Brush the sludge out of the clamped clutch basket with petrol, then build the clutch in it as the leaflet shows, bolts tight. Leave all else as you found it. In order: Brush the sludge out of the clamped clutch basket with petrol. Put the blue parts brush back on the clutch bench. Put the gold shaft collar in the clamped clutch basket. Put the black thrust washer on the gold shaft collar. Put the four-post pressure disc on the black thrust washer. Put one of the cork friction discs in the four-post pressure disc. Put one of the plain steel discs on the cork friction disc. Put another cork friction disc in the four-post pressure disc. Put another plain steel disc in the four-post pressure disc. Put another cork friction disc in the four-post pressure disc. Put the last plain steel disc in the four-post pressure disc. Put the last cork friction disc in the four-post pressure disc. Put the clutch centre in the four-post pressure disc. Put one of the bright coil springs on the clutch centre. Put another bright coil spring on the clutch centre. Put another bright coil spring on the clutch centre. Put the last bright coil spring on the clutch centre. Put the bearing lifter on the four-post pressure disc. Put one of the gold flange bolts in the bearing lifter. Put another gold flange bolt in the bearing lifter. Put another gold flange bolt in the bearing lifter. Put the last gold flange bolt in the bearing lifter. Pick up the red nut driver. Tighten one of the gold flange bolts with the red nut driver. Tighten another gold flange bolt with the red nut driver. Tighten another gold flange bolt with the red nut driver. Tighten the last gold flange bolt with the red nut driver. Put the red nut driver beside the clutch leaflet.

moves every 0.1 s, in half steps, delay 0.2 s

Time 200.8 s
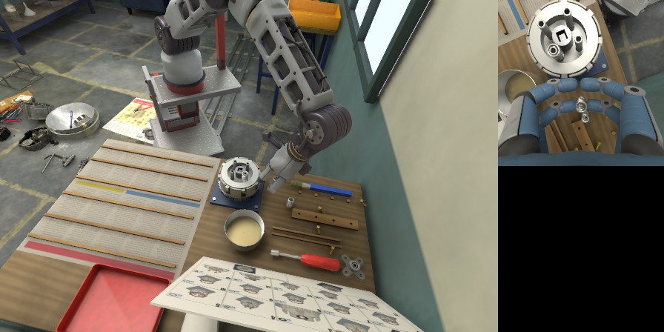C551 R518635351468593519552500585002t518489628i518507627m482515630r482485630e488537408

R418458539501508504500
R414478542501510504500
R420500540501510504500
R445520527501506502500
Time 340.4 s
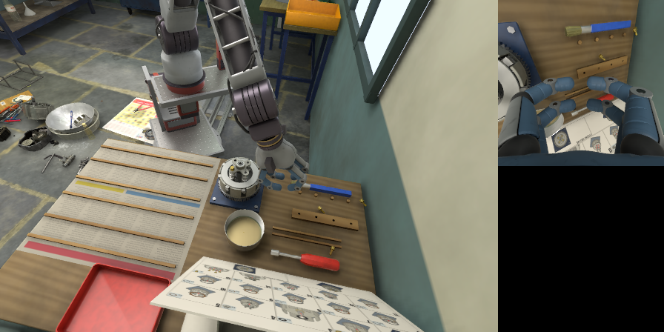C551 R532633341538592486589460477016t519484630i518516631m482516631r482484631e470519416

R567538488464484521500
R559536489468484520500
R552536491471484521500
R544536493473486521500
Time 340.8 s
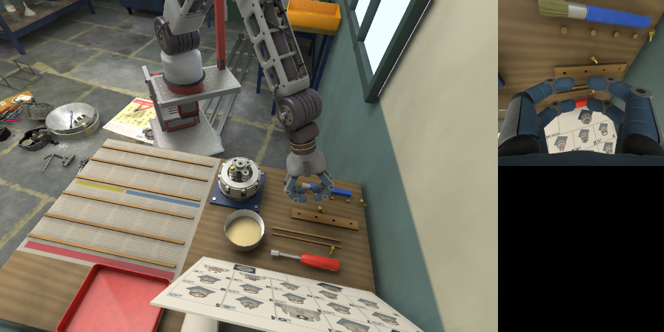C551 R548641337526590464596473501016t519484630i518516631m482516631r482484631e485526417

R542534494473486521500
R534532494475488520500
R524530495477488519500
R513522496481492514500
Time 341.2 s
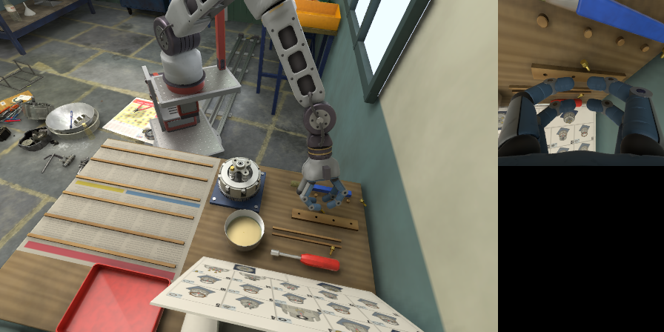C551 R558649335517584449598490516016t519484630i518516631m482516631r482484631e496534418

R506512498490496507500
R501502498
hold
R500500500
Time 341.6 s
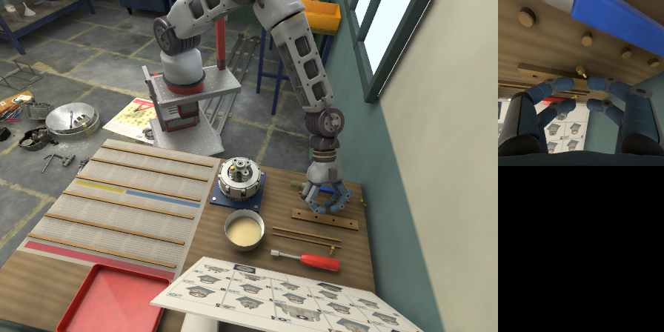C551 R560653335513580441598500522016t519484630i518516631m482516631r482484631e502539418

hold
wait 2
R500506500505492503500
R501510502509484504500
R501512502511482503500
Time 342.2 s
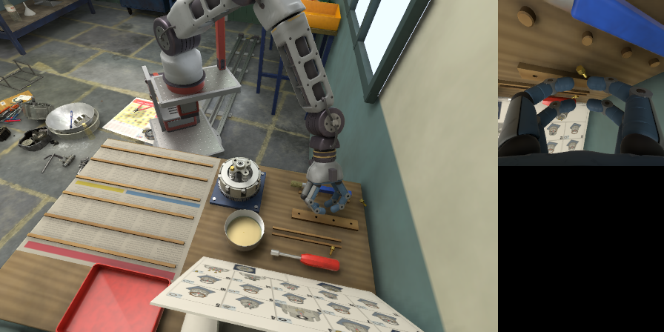C551 R560653335513580441598500522016t519484630i518516631m482516631r482484631e502539418

R501512502509484502500
R500518500507490502500
R501522502
hold
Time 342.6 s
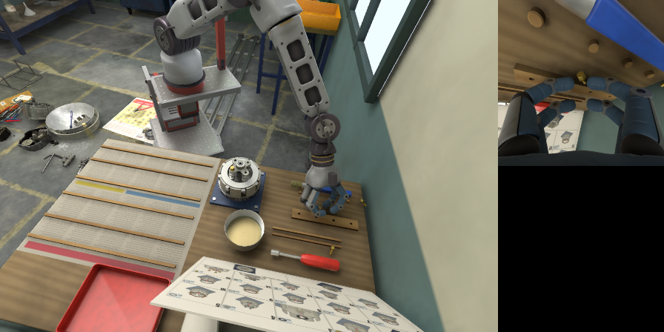C551 R561656335518584449594500534016t519484630i518516631m482516631r482484631e500539416

R500508500
hold
R499504498
Rt500501501i500498500m500498500r500502500
Rt500505501i500494500m500495500r500505500
hold
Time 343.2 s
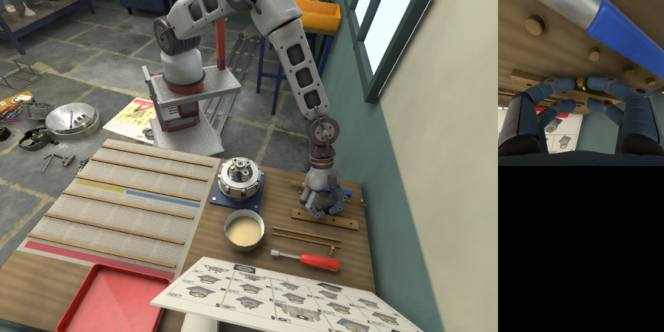C551 R561658336517585450594501534016t519485630i518516631m482516631r482484631e501541415

Ri500494500m500495500r500505500
Rt500498500i500499500m500495500r500505500
Rm500495500r500505500
Rm500495500r500505500
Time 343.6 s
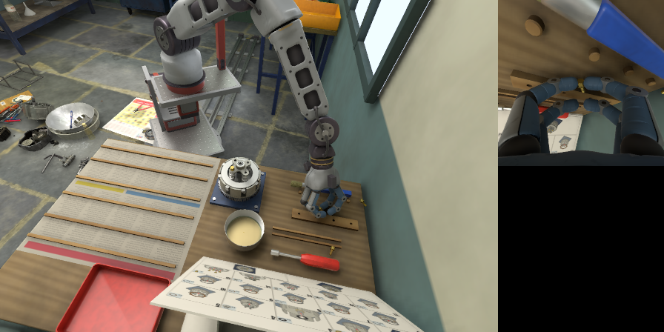C551 R561658336518585451594501534007t519489631i518512631m482511631r482489631e501541415

Rt500501500i500498499m500499499r500501499
Rt500502499i500495498m500497498r500502498
hold
R499500498t500503499i500495498r500503498
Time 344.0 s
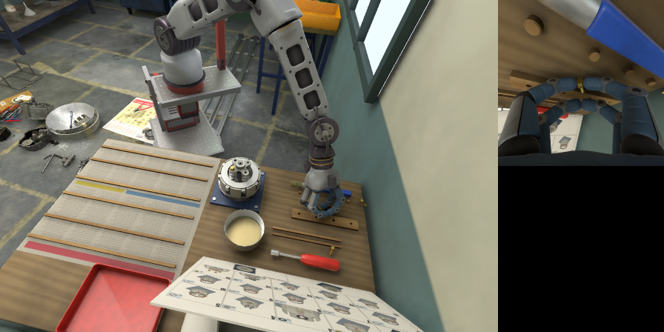C551 R561658336518585451594500535008t519488630i518511631m482507631r482493631e501541415

R500492500
R500484500
R500478500
R500480500
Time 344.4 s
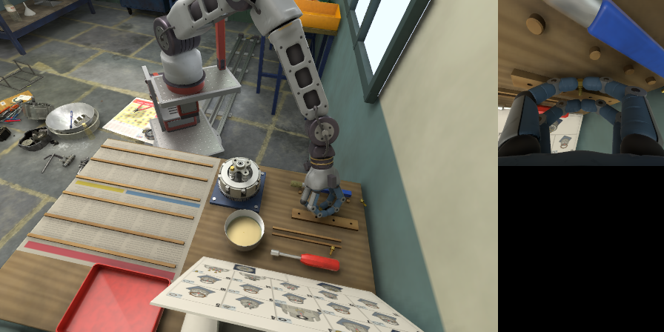C551 R561657335518585450594500535005t519489630i518510631m482506630r482493630e500541415

hold
hold
hold
R494486502498488513500t500504498i500493496m500494497r500506497
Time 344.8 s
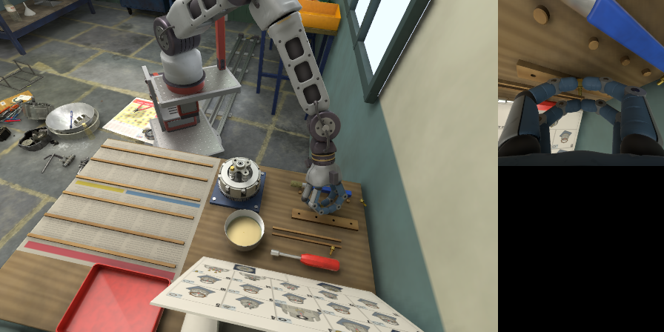C551 R560654335518585450594500535005t519489630i518510631m482506630r482493630e499539416

R487472506494476531500t500505497i500491495m500493495r500507496
R469460515493466548500t500506497r500508496
R453456524496460557500m500493496
R438452529499456561500
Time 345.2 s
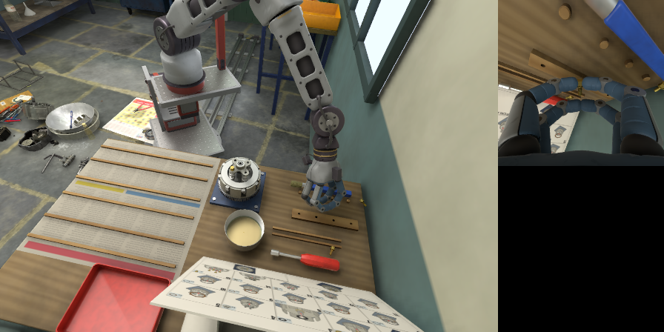C551 R558650336511586450588515545005t519489630i518509630m482506630r482494629e499537418

R430456533502456562500
R427456534504456563500
R423458535508456564500
R419462536513456565500
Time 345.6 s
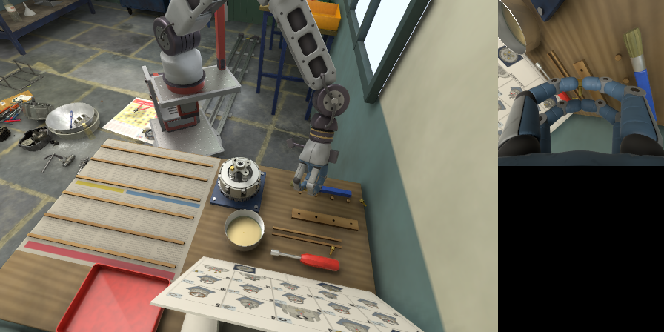C551 R544640343488586449554548569004t519489630i518510631m482506630r482494629e497529424

R419464536515456564500
R419468536519458563500
R421470536521460565500
R427478534525462564500
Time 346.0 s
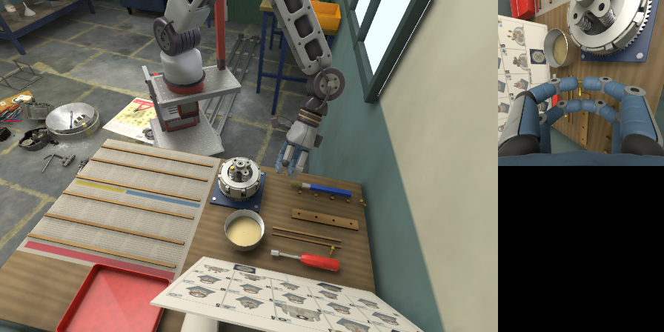C551 R526631351466579450502554584004t519489630i518510631m482506630r482494630e493522429

R430482533527464563500
R439494528529466562500
R452504522530470558500
R470518513523480543500
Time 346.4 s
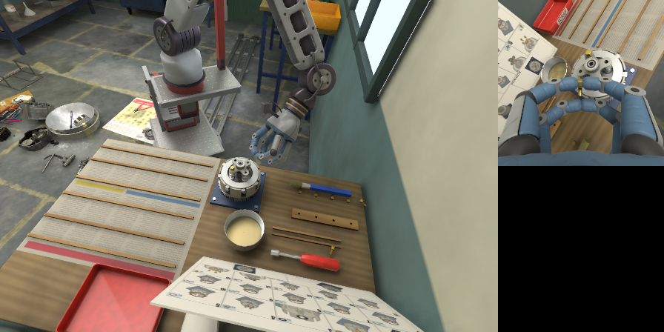C551 R510626358445568451457527586004t519489630i518510631m482506630r482494630e492519433

R487524506514490525500
R498520501507496510500
R500508500503498503500
R500502500
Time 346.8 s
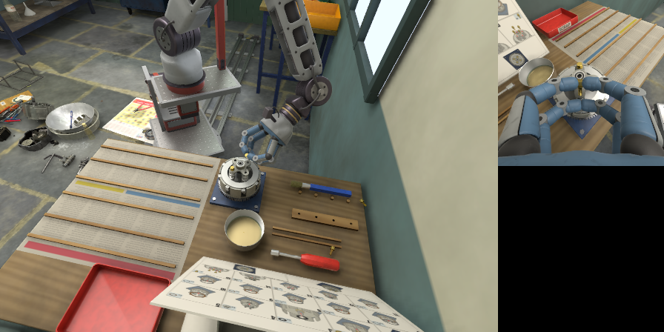C551 R504630361434559452442501581004t519489630i518510631m482506630r482494630e496523431

R500502500
hold
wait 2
R502490499493510492500
R504480499487520479500
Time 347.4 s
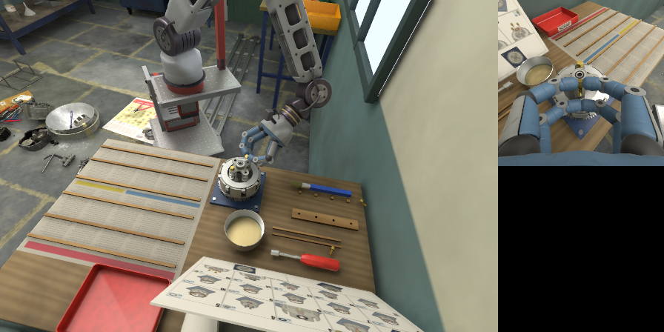C551 R504630361434559453441500581004t519489630i518510631m482506630r482494630e496524430

R509482495480536466500
R515490494473548458500
R521502492472554454500
R522508491472558456500
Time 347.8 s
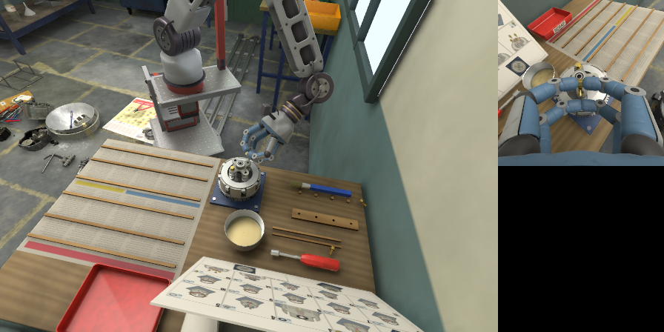C551 R505628360436564457455515588004t519489630i518510631m482506630r482494630e494522431

R526516490476562459500
R526520490476564461500
R527524492477564463500
R529526492477566465500
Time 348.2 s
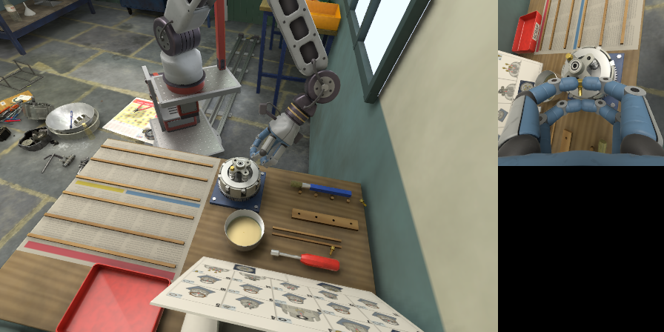C551 R510630359443576469505541591004t519489630i518510631m482506630r482494630e492523428

R528528490480568468500
R528530490481570470500
R528532490484572473500
R528532490487574477500
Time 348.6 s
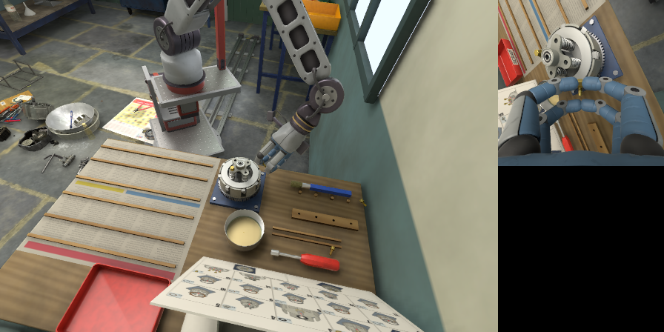C551 R516635357451585481557547567004t519489630i518510631m482506630r482494630e493527423

R528536490487574479500
R526536490489574483500
R524538491492576486500
R522540491494578487500
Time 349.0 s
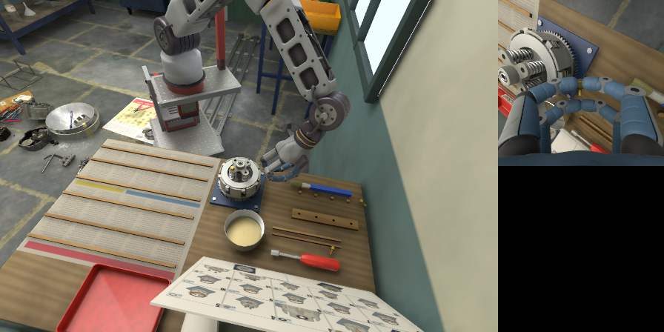C551 R522642356459591494587541527004t519489630i518510631m482506630r482494630e494534416

R521538492495576491500
R515538494496572493500
R509532495499558496500
R505526496499540498500
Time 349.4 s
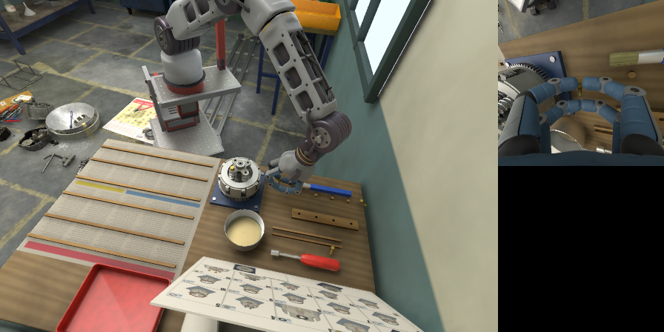C551 R528651354471595511588531465004t519489630i518510631m482506630r482494630e495543409

R502526499500520500500
R500524500499506498500
R500516500
Ri500492496
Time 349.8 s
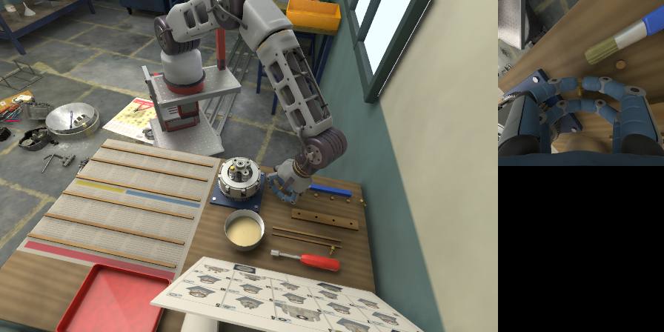C551 R530658354477596518573530438004t519489630i518510631m482506630r482494630e495548405

R500500500
hold
Rt500504497i500494497m500494497r500505497
Rt500501499i500498499m500498499r500502499
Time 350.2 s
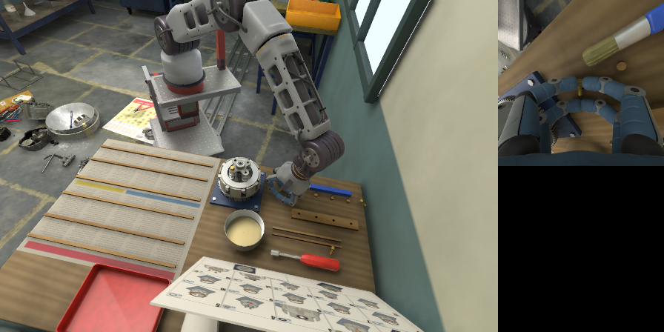C551 R530660354478596518573529438004t519489630i518510631m482506630r482494630e495549405

Rt500499500i500501500m500501500r500499500
hold
Rt500499500m500501500r500499500
Rt500498500i500502500m500501500r500499500
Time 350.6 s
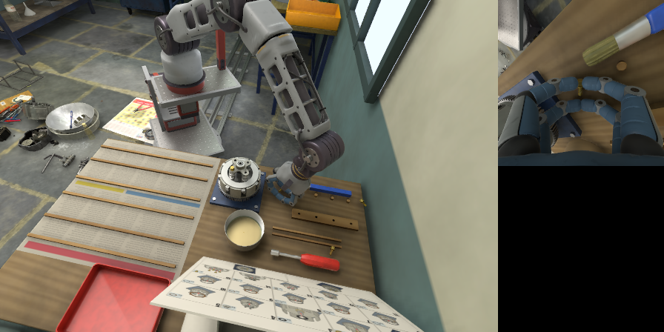C551 R530660354478596518573529438005t519489630i518510631m482506630r482493630e495549405

Rt500496500i500504500m500503500r500497500
Rt500496500i500506500m500504500r500496500
Rt500498500i500507500
hold
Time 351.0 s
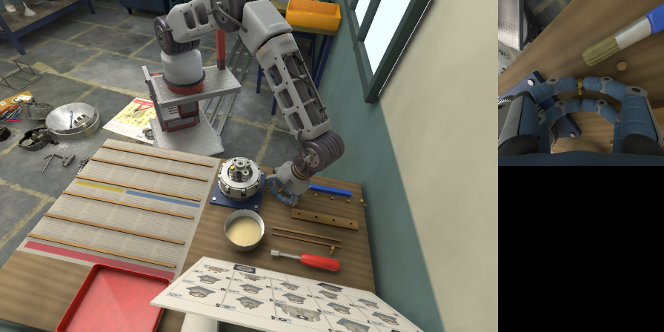C551 R530660354478596518573529438009t519487630i518511630m482508630r482492630e495549405

Ri500504501
Ri500503501
R500500500
R500488500i500502501
R500476500i500501501
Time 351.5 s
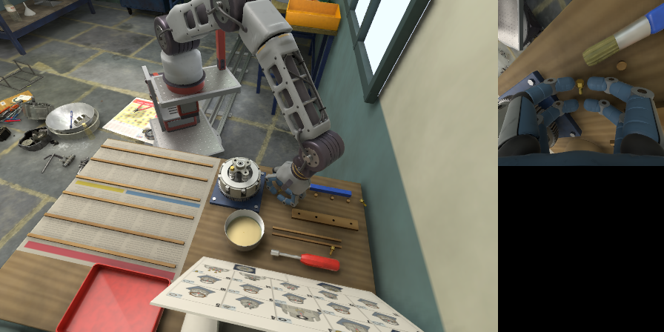C551 R530659354478596518573529438016t519484630i518517630m482511630r482488630e495549405

R500480500i500498500m500503500r500497500
Ri500497499
Rm500503500
hold
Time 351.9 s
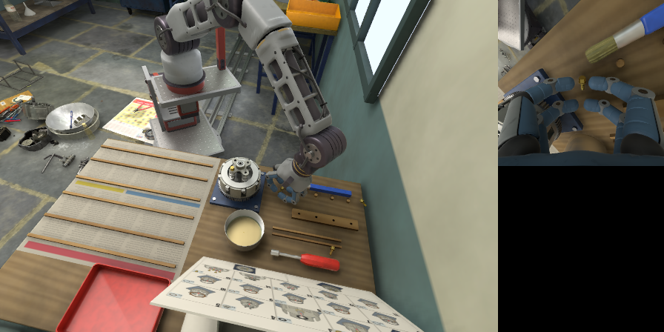C551 R530656354478596518573529438018t519484630i518518631m482512630r482488630e494547405

R500500500496500501500m500502500r500498500
R501494502481498506500
R501486504461496509500
R501482504441492513500
